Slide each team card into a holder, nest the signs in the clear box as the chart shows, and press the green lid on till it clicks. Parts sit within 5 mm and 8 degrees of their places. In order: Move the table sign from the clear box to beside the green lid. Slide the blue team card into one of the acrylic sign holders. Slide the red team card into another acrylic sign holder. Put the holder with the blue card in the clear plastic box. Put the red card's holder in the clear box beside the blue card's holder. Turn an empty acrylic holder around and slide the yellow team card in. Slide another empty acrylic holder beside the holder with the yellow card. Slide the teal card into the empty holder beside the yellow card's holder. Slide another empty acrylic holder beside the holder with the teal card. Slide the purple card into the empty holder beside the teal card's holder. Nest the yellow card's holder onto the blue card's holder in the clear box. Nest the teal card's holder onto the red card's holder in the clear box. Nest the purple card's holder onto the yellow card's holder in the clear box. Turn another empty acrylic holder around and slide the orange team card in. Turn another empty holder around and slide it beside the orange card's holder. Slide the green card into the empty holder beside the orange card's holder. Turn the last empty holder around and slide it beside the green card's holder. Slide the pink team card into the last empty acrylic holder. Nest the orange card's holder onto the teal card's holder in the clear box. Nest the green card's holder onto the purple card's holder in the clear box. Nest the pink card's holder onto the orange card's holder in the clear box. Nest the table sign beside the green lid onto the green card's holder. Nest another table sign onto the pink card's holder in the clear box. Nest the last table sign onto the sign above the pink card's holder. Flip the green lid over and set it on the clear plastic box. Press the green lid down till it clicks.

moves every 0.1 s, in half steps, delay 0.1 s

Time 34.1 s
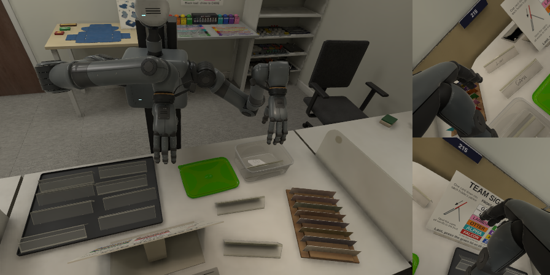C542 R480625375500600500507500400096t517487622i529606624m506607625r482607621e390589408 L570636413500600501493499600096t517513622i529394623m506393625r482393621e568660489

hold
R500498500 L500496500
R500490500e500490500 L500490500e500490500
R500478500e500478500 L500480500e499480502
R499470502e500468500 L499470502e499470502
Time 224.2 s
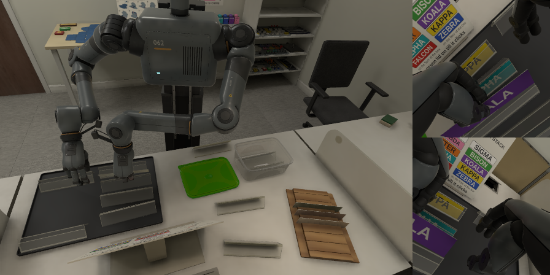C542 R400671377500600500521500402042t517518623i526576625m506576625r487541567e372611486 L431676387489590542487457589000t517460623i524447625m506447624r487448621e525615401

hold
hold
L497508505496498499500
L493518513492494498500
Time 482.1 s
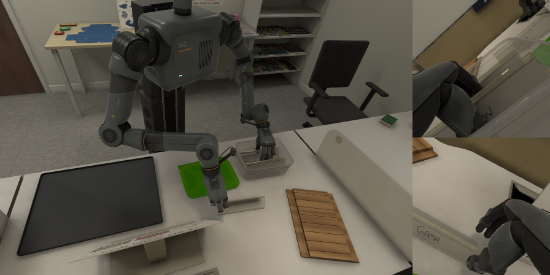C542 R526682365513596524520521404042t517517624i526576625m506576624r487540567e428638402 L580689427507594466481534592048t517507623i524443623m506444622r487445618e560621548

L500500500t499492501
hold
Lm500503498
hold
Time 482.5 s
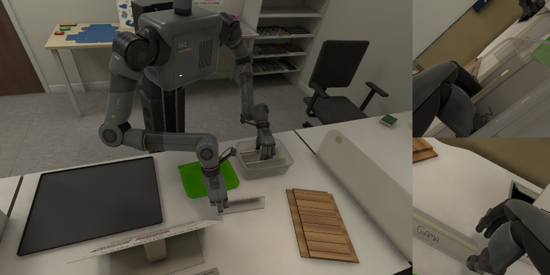C542 R526682365513596524520521404042t517517624i526576625m506576624r487540567e428638402 L580689427507594466481535592048t517508623i524443623m506444622r487446618e560621548

hold
Lt499495501
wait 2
Lt500502500i500497500m500497500r500497500
Lt501499501
L500500500m500497500
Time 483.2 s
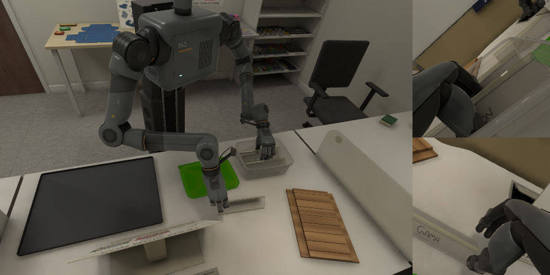C542 R526682365513596524520521404042t517517624i526576625m506576624r487540567e428638402 L580689427507594466481535592050t517510623i525442623m506443621r487445618e560622548

Lt500503500i500497500m500497500r500497500
Lt499508498
Lt499511496i500497500m500497500r500497500
Lr500497500
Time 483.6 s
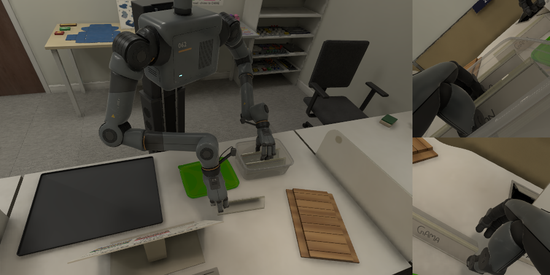C542 R526682365513596524520521404042t517517624i526576625m506576624r487540567e428638402 L580689427507594466481535592058t517515621i525438623m506441621r486441618e560622548

Li500497500m500497500r500497500
Lm500497500r500497500
Lt500501500i500498500m500497500
Li500498500m500496501
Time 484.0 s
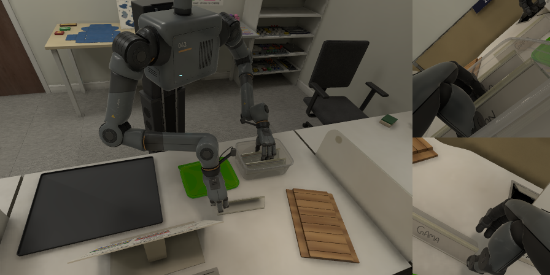C542 R526682365513596524520521404042t517517624i526576625m506576624r487540567e428638402 L580688427507594466481535592063t516517620i525435623m506440620r486437618e560622548

Lt501500500m500495502
Lt499503499i500498501m500497500r500497501
Lt499505498r500495502
Lt499507497i500498501m500497500
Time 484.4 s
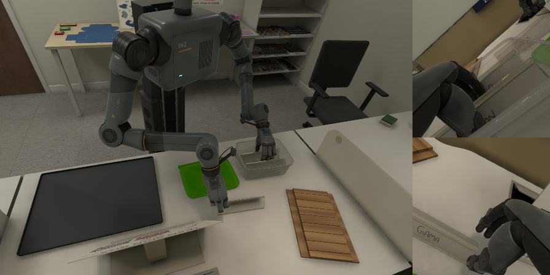C542 R526682365513596524520521404042t517517624i526576625m506576624r487540567e428638402 L580689427507594466481535592064t516517620i525433624m506439619r486434619e560622548

Lt499508496i500498501m500497499r500497501
Li500496501r500498501
Li500495501
Lt500505498m500497499
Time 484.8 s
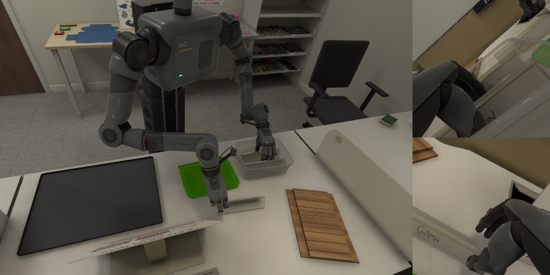C542 R526682365513596524520521404042t517517624i526576625m506576624r487540567e428638402 L580688427507593465481536592065t516518620i525434624m506438617r485431621e559622548

Lr500498501
Lm500497500
Lt501506498i500494501m500495502r500499500
Lm500495502
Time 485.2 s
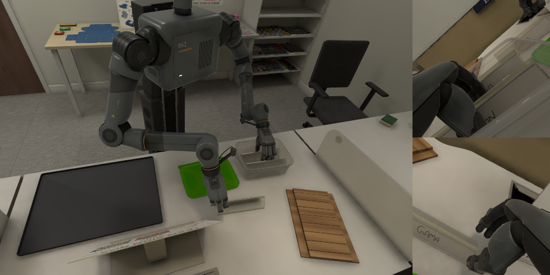C542 R526682365513596524520521404042t517517624i526576625m506576624r487540567e428638402 L580688427507594465481535592067t516517620i525432624m506435617r485430621e559622548

Lt502506498m500495502
Lm500495502
Lm500495502r500501500
L500494503t501506498m500495502
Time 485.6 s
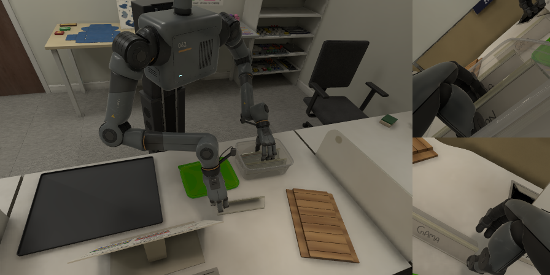C542 R526682365513596524520521404042t517517624i526576625m506576624r487540567e428638402 L580688427507593465482536592068t517517620i526431624m506433618r485430621e559622548

L498480506t500506498
L497456508t499505498m500496501
L497436508503500500500t497505498i500500501m500497500e541448516
R500500500 L500428503513498503500t496505498i500502500m500497500e573426503
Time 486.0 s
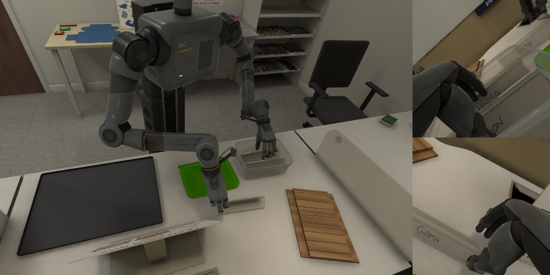C542 R526682365513596524520521404042t517517624i526576625m506576624r487540567e428638402 L579680428507594466481535592074t517518620i526427625m506428620r485431621e564615551

L504434498524496505500t496504498i500503499m500499499
L506450495531496509500t499504498i500502499m500501500
L508466493536494510500t501504498m500503501
L508472493534494508500
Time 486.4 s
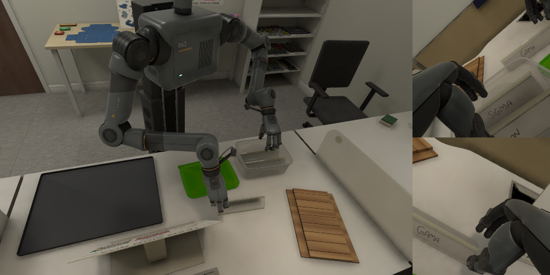C542 R526682365513596524520521404042t517517624i526576625m506576624r487540567e428638402 L580669429503599487477513596076t514521618i526430625m506428620r485431621e582599545

L504478495528496506500m500503501
L501486498m500503501
L500494500504500501500
Lm500503500
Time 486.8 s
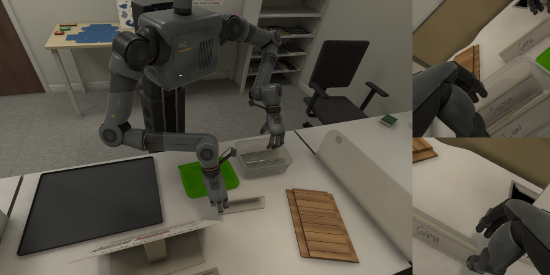C542 R526682365513596524520521404042t517517624i526576625m506576624r487540567e428638402 L580666429500600500475500597075t515522618i526430625m506431621r485431621e587595539

Lm500502501
L498500493t502481506i500495500m500493504r499494500
R500500500 L496502466t502476506
L491502436502502501500t501476504m500494502
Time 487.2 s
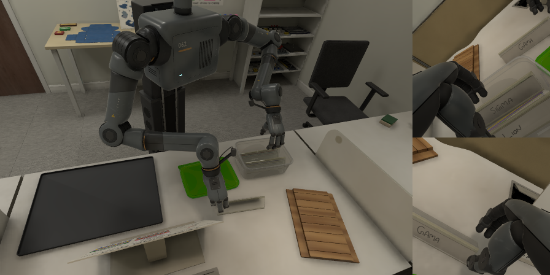C542 R526682365513596524520521404042t517517624i526576625m506576624r487540567e428638402 L580666426500600500475500597064t517507623i526427625m506427624r485426621e588597537

L487502412t500485501
L485502401t500488500
L484504399500502500500t500487500
L482502398t500498500i500501500
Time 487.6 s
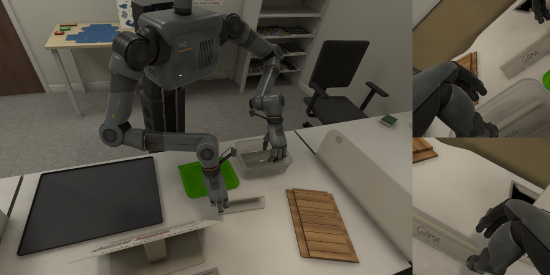C542 R526682365513596524520521404042t517517624i526576625m506576624r487540567e428638402 L577667406499600501477499597046t517488624i526425625m506425625r485425621e590609518

L484502399500502500500t500496500i500503500m500502500
L484504399t500495500i500499500m500500499e495516398
L485506398500502500500t500495500i500501500m500501500
L486514403t500492499i500503500m500501500
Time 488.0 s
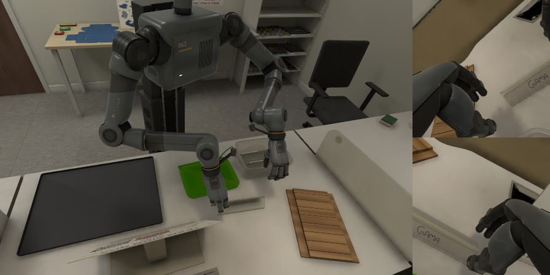C542 R526682365513596524520521404042t517517624i526576625m506576624r487540567e428638402 L573668384499600503479497598040t517483624i526426625m506426624r485425621e588613495

L486538419t500498500i500499500m500499500
L491564440500502500500
L496576466
L498570486
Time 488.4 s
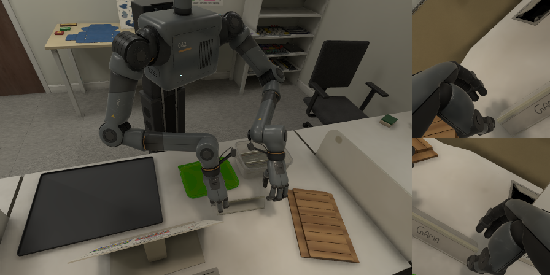C542 R526682365513596524520521404042t517517624i526576625m506576624r487540567e428638402 L570680370499600504480496598039t517481624i526425625m506425624r485425621e582617481

L501544498
hold
hold
hold
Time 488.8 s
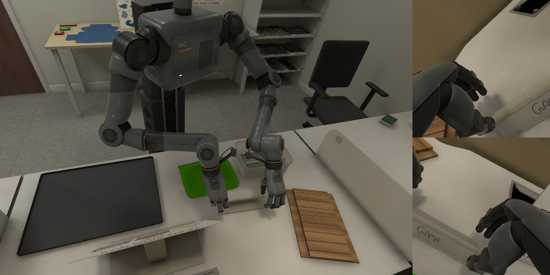C542 R526682365513596524520521404042t517517624i526576625m506576624r487540567e428638402 L571685369499600503480497598039t517481624i526425625m506425624r485425621e579619480

R504514495507500500500 L487480497500498500500
R508530493513498500500 L475468493
R509538494511498499500 L475498493500498500500
R510540497 L482538497
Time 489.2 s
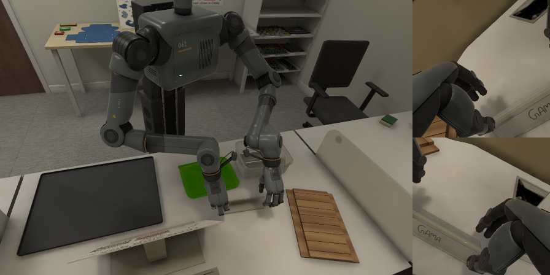C542 R527688364513595530521527406042t517517624i526576625m506576624r487540567e430638401 L567682368499600503479497598039t517481624i526425625m506425624r485425621e579619480

R512540501503500500500e510502497 L490536500
R510536503 L496512502
R504522501 L499502502
L500500500
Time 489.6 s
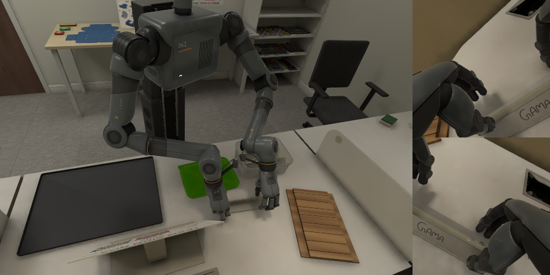C542 R529695364512594532521529406042t517517624i526576625m506576624r487540567e432639401 L565687369499600503478497598039t517481624i526425625m506425624r485425621e577621479

hold
hold
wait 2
Lt501512500i500502501m500503501r500502501
Lt503510501
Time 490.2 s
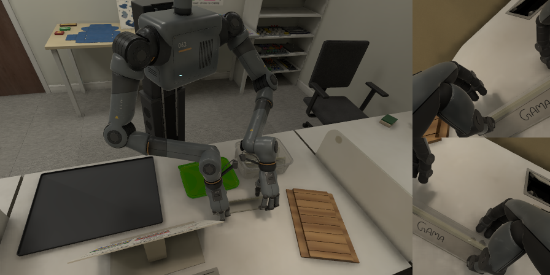C542 R529695364513594531521528406042t517517624i526576625m506576624r487540567e432639401 L565687368499600503479497598040t517481624i526425625m506425624r485425621e577621479

Lt503510501i500502501r500503501
Lt502507501i500503501m500503501r500504500
Lt500507500i500503500r500504500
Lt499508499i500505499m500503500r500504500
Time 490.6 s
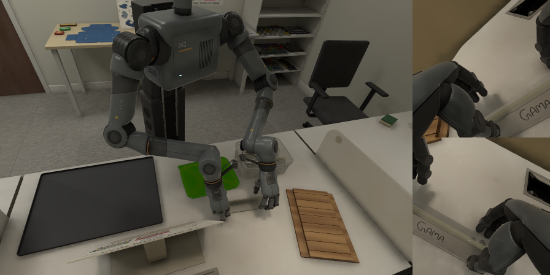C542 R529695364513594531521528406042t517517624i526576625m506576624r487540567e432639401 L565687368499600503479497598050t520495625i526428626m506429626r485429622e577621479

Lt499508499i500505499m500504499r500504500
Lm500504500r500504499
Lt499504500i500503500m500504500r500505499
Lt499505500i500503500m500504500r500504499
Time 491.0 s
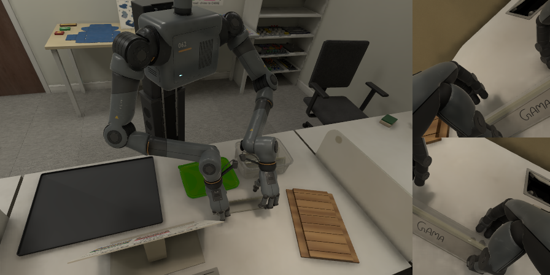C542 R529695364513594531521528406042t517517624i526576625m506576624r487540567e432639401 L565687368499600503479497598053t519503624i525434625m506433626r486434622e577621479

Lt499506499i500504500m500504499r500503500
Lt499509497i500504499m500503499r500502500
Rt500503500i500496500m500498500
Rt500505500i499494500m500495500
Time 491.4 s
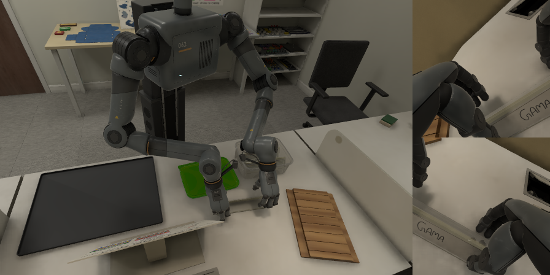C542 R529695364513594531521528406042t517517624i526576625m506576624r487540567e432639401 L565687368499600503478497598057t517512622i525438625m506438625r486438621e577621479

Rt500505500i499494500
Rt500505500i499493500m500495500
Rt500504500i499493500m500495500
Rt500501500i499493500m500500501
